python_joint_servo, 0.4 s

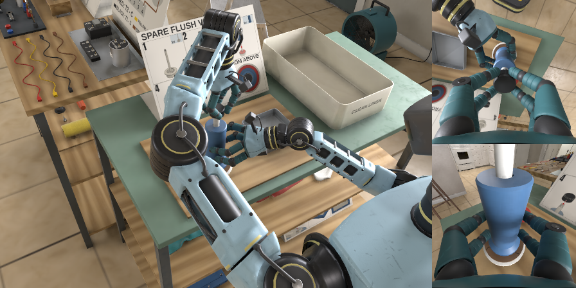R joints 32 8 -41 95 -135 46 -106, 555 117 916, 49 79 -36, 85 -52 1, 47, tips 19 -31 130, 19 33 131, -19 31 131, -19 -30 131. L joints 108 20 -92 63 -77 101 154, 558 121 1046, 0 0 -100, -35 93 0, 12, tips 19 15 128, 19 -14 128, -19 -18 129, -19 19 129. Torso joints 629. Base. Camera -114 444 1676, 63 -30 -71, -41 -91 3
right.servo_j([0.566, 0.138, -0.713, 1.653, -2.360, 0.804, -1.857])
right.gripper.move(0.047)
right.move_thumb(0.019, -0.031, 0.130)
right.move_index(0.019, 0.033, 0.131)
right.move_middle(-0.019, 0.031, 0.131)
right.move_ring(-0.019, -0.030, 0.131)
left.servo_j([1.891, 0.356, -1.610, 1.098, -1.336, 1.771, 2.693])
left.gripper.move(0.012)
left.move_thumb(0.019, 0.015, 0.128)
left.move_index(0.019, -0.014, 0.128)
left.move_middle(-0.019, -0.018, 0.129)
left.move_ring(-0.019, 0.019, 0.129)
torso.move(0.629)
base.move(0.000, 0.000, 0.000)

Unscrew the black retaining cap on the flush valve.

right.servo_j([0.559, 0.137, -0.719, 1.629, -2.351, 0.787, -1.874])
right.gripper.move(0.032)
right.move_thumb(0.019, -0.005, 0.122)
right.move_index(0.019, -0.010, 0.113)
right.move_middle(-0.019, -0.010, 0.113)
right.move_ring(-0.019, 0.009, 0.113)
left.servo_j([1.875, 0.352, -1.582, 1.087, -1.356, 1.785, 2.210])
left.gripper.move(0.042)
left.move_thumb(0.018, 0.029, 0.131)
left.move_index(0.019, -0.029, 0.131)
left.move_middle(-0.019, -0.030, 0.131)
left.move_ring(-0.019, 0.035, 0.131)
torso.move(0.628)
